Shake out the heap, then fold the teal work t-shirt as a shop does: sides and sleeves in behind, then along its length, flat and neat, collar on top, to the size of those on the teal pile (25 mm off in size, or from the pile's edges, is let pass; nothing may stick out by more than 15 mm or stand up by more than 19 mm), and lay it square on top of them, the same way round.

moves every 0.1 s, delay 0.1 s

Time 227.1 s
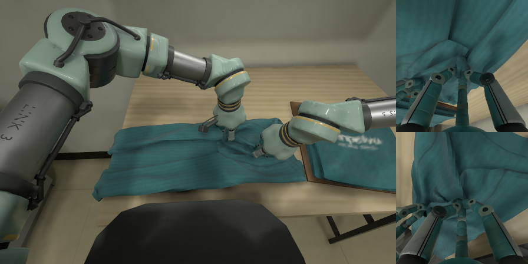C551 R546624328483593534501534406000t500497647i507503648m494503648e621547293 L524623345513598515411505546000t500506647i507496648m494498647e454537317 E497550

R500499497 L493502485505500501500
R499499497 L493503486504500501500
L493504487504500501500
R499499498 L494503488504500500500
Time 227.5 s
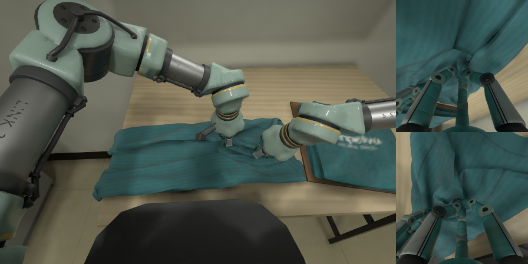C551 R546625328483593533501534406000t500497647i507503648m494503648e621547292 L522624341512597520411502546000t500506647i507496648m494498647e453535317 E497550

R499499498
hold
L498500497
hold
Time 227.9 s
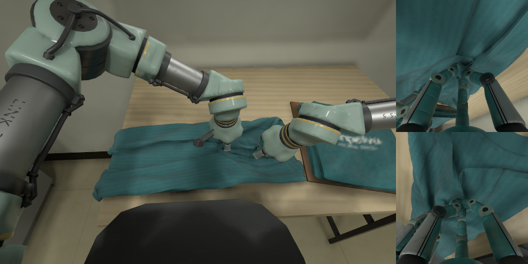C551 R546625327483593533501534406000t500497647i507503648m494503648e621547292 L521625338512597523411500546000t500506647i507496648m494498647e452534317 E497550

hold
hold
hold
hold
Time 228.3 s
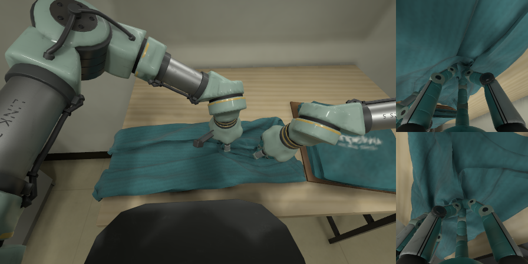C551 R546625327483593533501534406000t500497647i507503648m494503648e621547292 L521626338512597523411500546000t500506647i507496648m494498647e452534317 E497550

R498498499
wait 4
R499499498498500499500t500528477i464479463m538478461 L499499499500499501500t500471478i462522463m536519464
R499500498496500498500t500510490i481490483m520489482 L498499498499499501500t500489490i480511483m518509484
R498500498494500497500t500486498i506504496m494504496 L497500498t500511498i505497496m494494497
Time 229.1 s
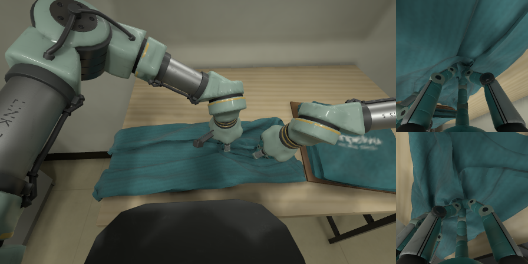C551 R546625327483593533502533406000t500497647i507503648m493503648e620547293 L521626338512597523411500546000t500507647i507496648m494499647e453534317 E497550

R498501498493500496500t500480500i515510499m485510499 L497500498498500501500t500518500i514491499m484488500
R499501498493500496500t500481502i517512501m483512500 L496500498498500501500t500520501i516489500m482486501
R499501498493500496500i512508502m487508501 L497500498498500501500t500512501i513492502m487491502
R499501498493500496500i504503501m495503501 L497500497498500501500t500503501i505497501m495497501
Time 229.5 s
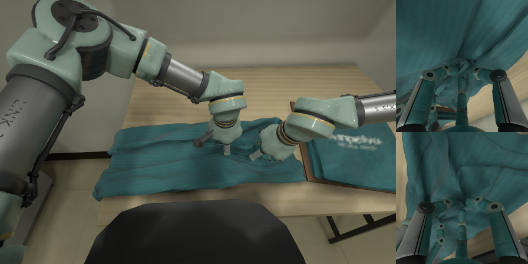C551 R546625327486595527502528404026t500478646i518510646m482510646e618546295 L520626338511597521411500546026t500523646i518490646m482490646e453534317 E497550

R499500497493500496500 L497500496498500501500t500499500
R498500489492500496500 L495500492497500501500i499501500m501501500
R498499481492500496500m501499500 L493499487497500501500t500499500
R498499473492500495500 L490499482497500502500
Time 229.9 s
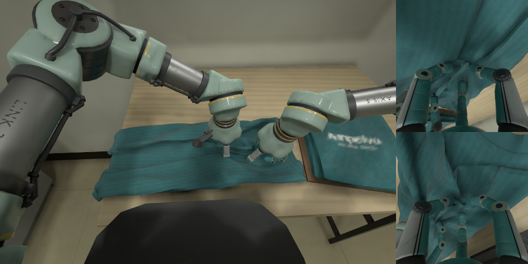C551 R546626325490598518503519402036t500475647i522513647m477513647e615544298 L519626337509598519411500546036t500525646i522487647m478487647e452535317 E497550

R498498470492500495500 L489498479497500502500
R499498473491500495500 L488498479497500502500
R499497478491500495500 L487498479497501502500
R500497486493499497500 L485498481497502501500
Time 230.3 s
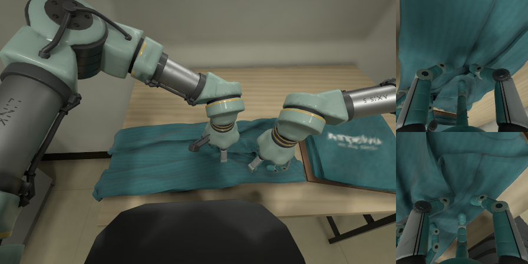C551 R546626317495599510504510401035t500475647i522513647m478513647e613543300 L516626331507599516411500546035t500525647i522487647m478487647e450533317 E497550

R502495493 L484497483497503501500
R505493497498498500500 L483495485498505500500
R508490499499498501500e507492491 L482493485499508500500
R512486500500497501500 L481490486499509500500
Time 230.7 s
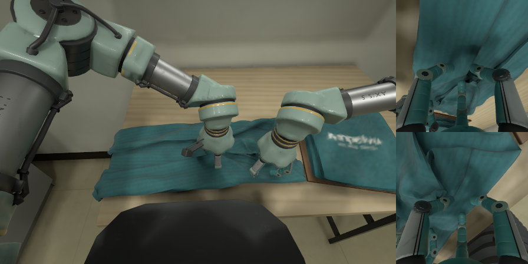C551 R547625314497600505506505400035t500475647i522513647m478513647e614542299 L511626326507599513413500549035t500525647i522487647m478487647e446532317 E497550

R515482501 L481488487499510500500e482486496
R519479502500497501500 L480485488499510500500e481484495
R522476503500498501500 L480483488500510500500e479484495
R526474505500498501500 L480480489500509499500e476485494
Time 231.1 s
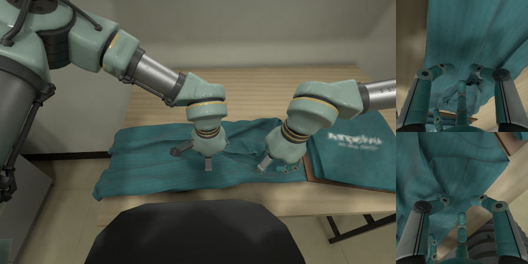C551 R551620315496600505508505400035t500475647i522513647m478513647e618538295 L507623323508599511417501556035t500525647i522487647m478487647e441528316 E497550

R528471506500498501500 L480478490500509499500
R530470507500498501500 L480477492499509499500
R530468507500498501500 L480476493499509500500
R531468509500498501500 L481476494499508500500
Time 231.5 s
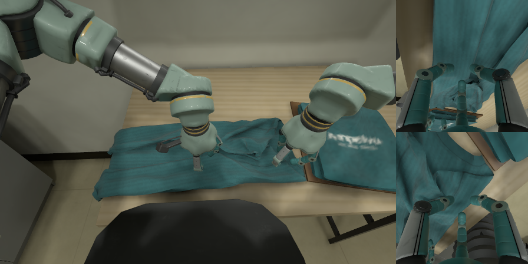C551 R559613317494600505510505401035t500475647i522513647m478513647e624535286 L501617320510599510423501564035t500525647i522487647m478487647e434523314 E497550

R531468509500498501500 L481476495500508500500
R531469510500498501500 L482477496500507500500
R528471509 L484478496500507500500
R520479507 L488484497
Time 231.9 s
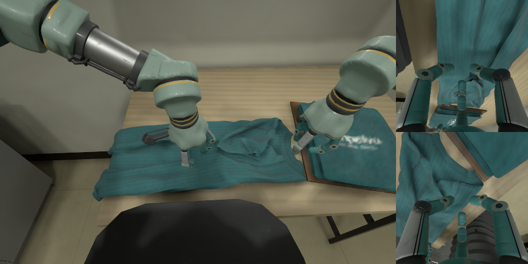C551 R570602320492600504512505401035t500475647i522513647m478513647e631533275 L494609319511599509430502571035t500525647i522487647m478487647e425517310 E497550

hold
hold
hold
R500498499
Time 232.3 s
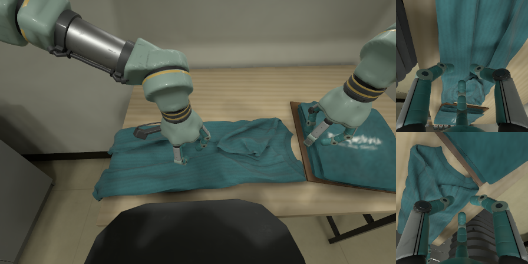C551 R574598322492600504513505401035t500475647i522513647m478513647e632533273 L492606318511599508432502574035t500525647i522487647m478487647e423516309 E497550

hold
hold
B500494500
B500483500
B500470500
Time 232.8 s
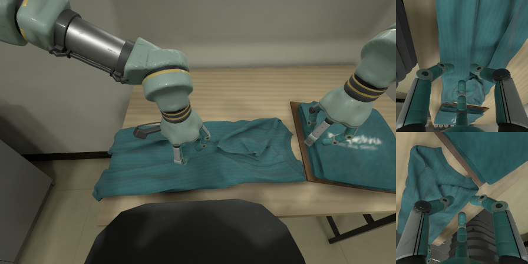C550 R575598322493600504513505401035t500475647i522513647m478513647e634533273 L493606318512599508432502573035t500525647i522487647m478487647e426516309 E497550

B499459500
B499450500
B499443500
B500439500
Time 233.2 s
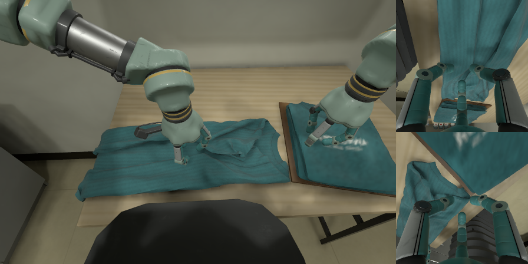C551 R575598322492600504513505401035t500475647i522513647m478513647e635533273 L493606318511599508432502574035t500525647i522487647m478487647e427516309 E497550

B499438500
B499440500
B499445500
B500452500
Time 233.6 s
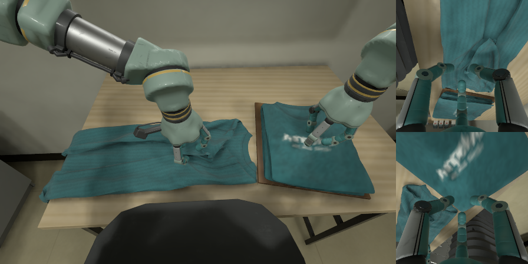C551 R574598322492600504513505401035t500475647i522513647m478513647e634533273 L492606318511599508432502573035t500525647i522487647m478487647e425516309 E497550

B500462500
B500474500
R496498499 B499487500
L496498499500500499500
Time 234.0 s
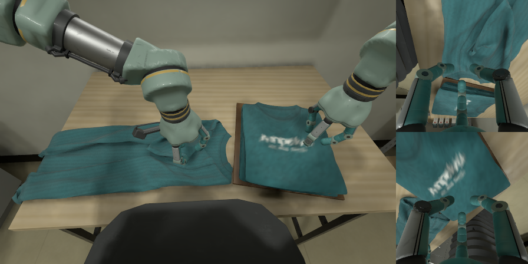C551 R573599322492600504513505401035t500475647i522513647m478513647e630533273 L491606318511599508432501573035t500525647i522487647m478487647e421516309 E497550

hold
hold
hold
hold
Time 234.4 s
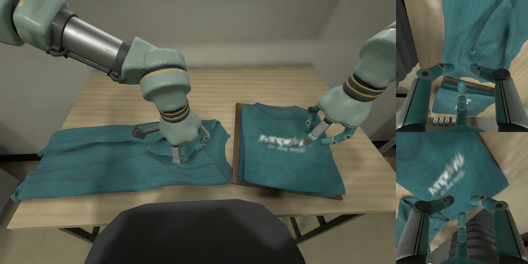C550 R575598322493600504513505401035t500475647i522513647m478513647e632533273 L492606318512599508432502573035t500525647i522487647m478487647e424516309 E497550

hold
hold
hold
hold
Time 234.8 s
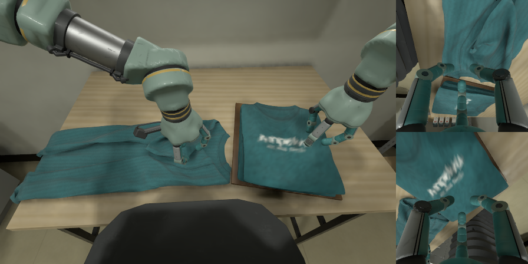C551 R574598322492600504513505401035t500475647i522513647m478513647e631533273 L492606318512599508432502573035t500525647i522487647m478487647e422516309 E497550

hold
hold
R493499507500503500500t500499500i501500500m499501500 L503500498500503500500t500502500i501499500m499499500
R486499515499506499500t500496500i503501500m497502500 L505501497500507500500t500504500i503498500m497498500
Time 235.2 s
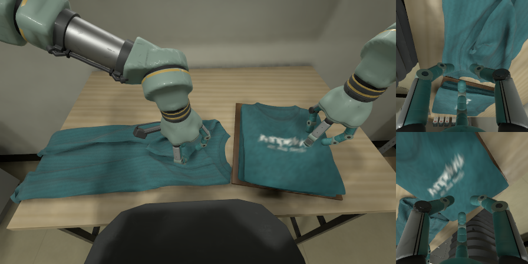C551 R575598322492600504513505401035t500474647i522513647m478513647e632533273 L492606318512599508432502573035t500525647i522487647m478487647e423516309 E497550

R479499523499509499500 L508501496500510501500
R476499528499511498500t500498500i502501500 L510502495501512501500m498499500
R473499529499512498500 L511502495501513501500
R472499530499513498500 L513502494501514501500
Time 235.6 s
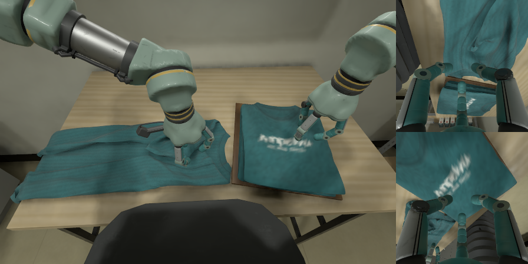C551 R569599329494600504504504400041t500471647i525514647m475514647e625530283 L495607317511599507440501580042t500529647i525485647m475485647e426516310 E497550

R470500530499513499500 L513502494500515501500
R468500531499514499500 L514502493500516501500
R466501531499514499500 L514503493500516501500
R465501531499515498500 L514503493501517501500
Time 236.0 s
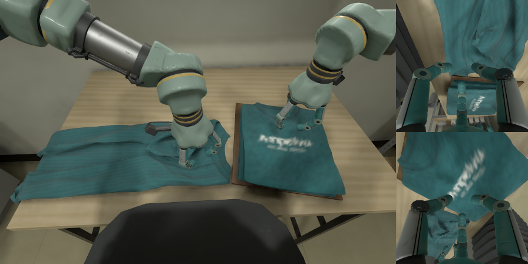C551 R562599337496600503492503400042t500471647i525514647m475515647e618529291 L499608316511599506451500587042t500529647i525485647m475485647e429517311 E497550

R464502530499515498500 L515503494501517501500
R463503528498515498500 L515502494501517501500
R462503527498515498500 L515502494500517501500
R461503525499516498500 L515502493500517501500
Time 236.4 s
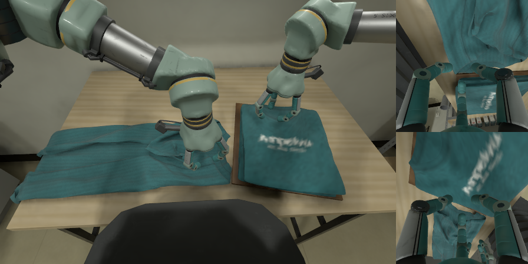C551 R551600347498600502476501403042t500471647i525514647m475515647e606528302 L503609314511599504468499595042t500529647i525485647m475485647e435517312 E497550

R461504524499516499500 L515503493500518501500
R461506522500516499500 L515503493501517501500
R461508520500515500500 L515503493501517501500
R462511518500515500500 L515503494501516501500
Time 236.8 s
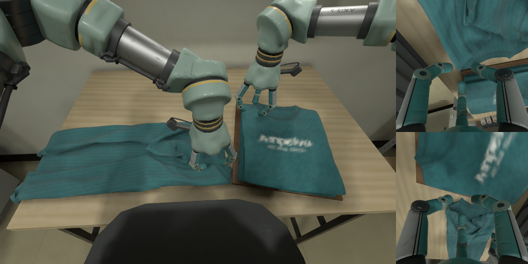C551 R540601355500600500460500408042t500471647i525514647m475515647e594529311 L508610312510599502486499599042t500529647i525485647m475485647e440518312 E497550

R462513516501515500500e460510519 L514502494501516500500
R463515515501514500500 L513502494500515500500
R464515513501513500500 L513502494500515500500
R466516512500513500500 L512502495500514501500
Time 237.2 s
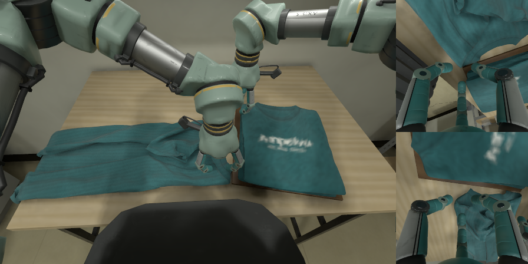C551 R529605361500600500446500416042t500471647i525514647m475515647e582532317 L513611311510600502503498600042t500529647i525485647m475485647e445519313 E497550

R468515510500512500500 L511502495501513501500
R470514508500511500500 L510501495501512501500
R478510505 L507501496
R487505502501504500500
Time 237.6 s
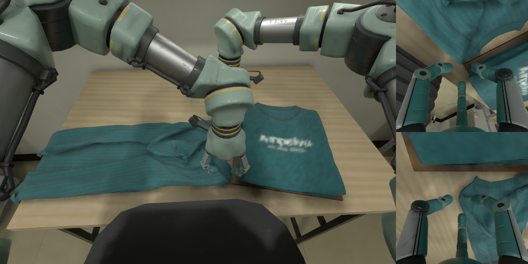C551 R518611365500600499435500424042t500471647i525514647m475515647e570537321 L517612309509600500519498598042t500529647i525485647m475485647e451520313 E497550

R495501500501502500500
hold
hold
hold
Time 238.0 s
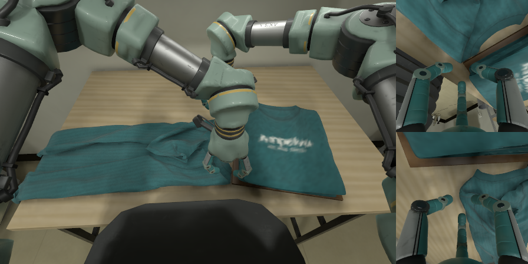C551 R516612365500600500433500426042t500471647i525514647m475515647e569537321 L518612309509600500521498598042t500529647i525485647m475485647e451520313 E497550

R499503499 L499503499
R499508498 L499508499
R499514498 L499514499500500501500
R499518498 L499518499
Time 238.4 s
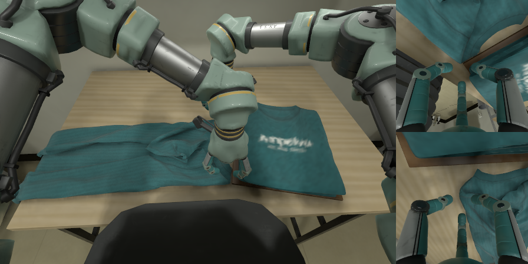C551 R516614365500600500433500426042t500471647i525514647m475515647e569539322 L518614309509600500521498598042t500529647i525485647m475485647e452522314 E497550

R498521497 L499521498
R498523497 L499523498500500501500
R498525497 L499525498e509516504
R498526497 L499525498500500502500
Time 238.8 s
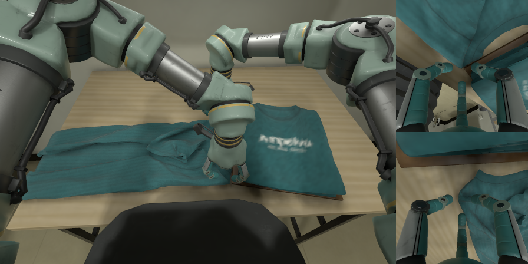C551 R515620365500600500433500426042t500471647i525514647m475515647e569542322 L518620309507600500521498598042t500529647i525485647m475485647e453525314 E497550

R498524498 L499524499
R499523498 L499523499
R499519498 L499520499
R499516497 L498516499500500501500
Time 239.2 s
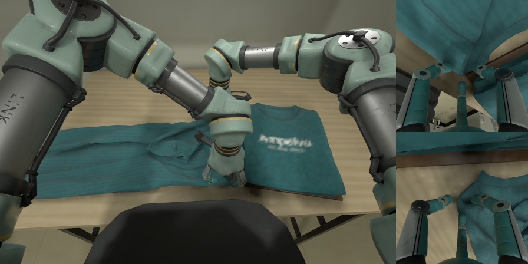C551 R515629365500600500433500426042t500471647i525514647m475515647e568548323 L517629309506600500521499598042t500529647i525485647m475485647e456531316 E497550

R499510498 L499511498
R499505498
L499502499
hold
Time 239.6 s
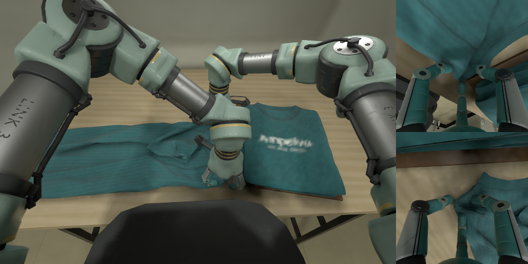C551 R515632364500600500433500426042t500471647i525514647m475514647e568550323 L517632309505600500521499598041t500529647i524486646m475485647e458532316 E497550

hold
Li502499501
hold
Li502499502
Rt500505500i496498500m504499500 Lt500495500i499501502m504502500
Rt500506500m504498500 Li498502501m504503500
Rt500506500i495497500m504498500 Lt500495500i497502501m504503500
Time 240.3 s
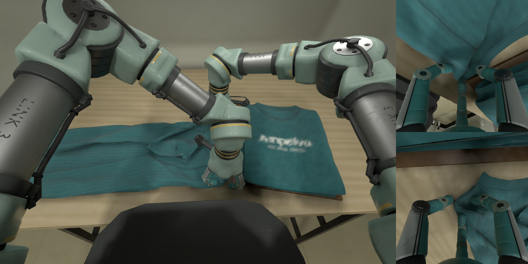C551 R515632365500600500433500426036t500475647i523513647m477513646e568550323 L517631309504600500521499598036t500526647i523486646m478487647e458532316 E497550

Rt500506500i495497500m504498500 Lt500495500i496502500m504503500
Rt500506500i495497500m504498500 Lt500495500m505503500
Rt500506500i495497500m504498500 Lt500495500i497502501
Rt500506500i495497500m504498500 Lt500495500i497502501m505503500
